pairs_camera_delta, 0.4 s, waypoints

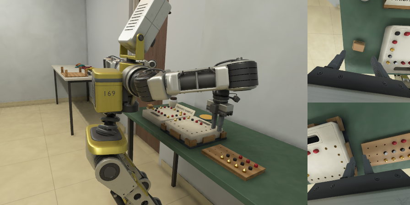R 287 114 919, -5 96 27, 52 26 -81, 23. L -20 -65 1438, -5 96 27, 35 27 -90, 76. Base. Camera 429, 5 -96 -27

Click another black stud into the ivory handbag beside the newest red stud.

R: position x=+22 y=+36 z=-91 rotation rx=-0.3 ry=+0.0 rz=+0.0 | L: position x=+0 y=+0 z=+0 | base forward=+0 left=+0 turn_left=+0.0
